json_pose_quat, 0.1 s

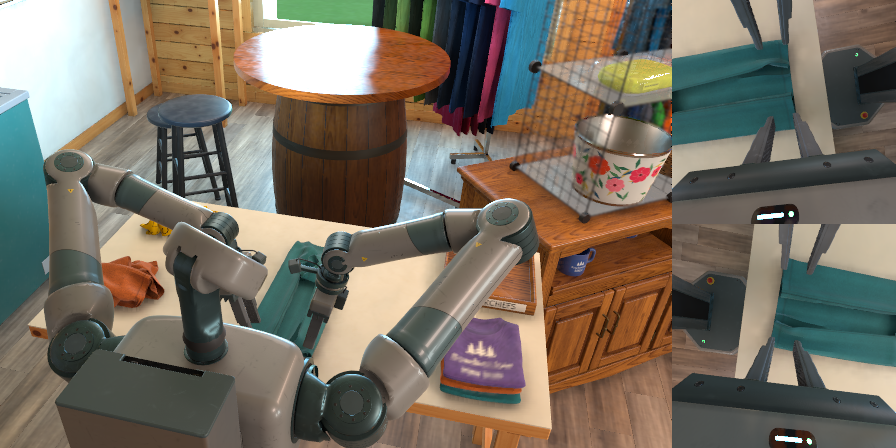R 421 -73 44, 1 24 -97, 100 1 1, 34. L 423 76 43, 0 -23 -97, -100 2 -1, 34. Base. Camera -588 -347 1045, 82 18 -55, 23 -97 2
{"right": {"position": [0.421, -0.073, 0.044], "rotation": [0.082, -0.699, -0.705, -0.088], "gripper": 0.034}, "left": {"position": [0.423, 0.076, 0.043], "rotation": [0.082, 0.693, -0.711, 0.085], "gripper": 0.034}, "base": [0.000, 0.000, 0.000]}

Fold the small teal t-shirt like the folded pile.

{"right": {"position": [0.418, -0.071, 0.042], "rotation": [0.086, -0.704, -0.700, -0.089]}, "left": {"position": [0.420, 0.073, 0.042], "rotation": [0.085, 0.698, -0.706, 0.086]}}
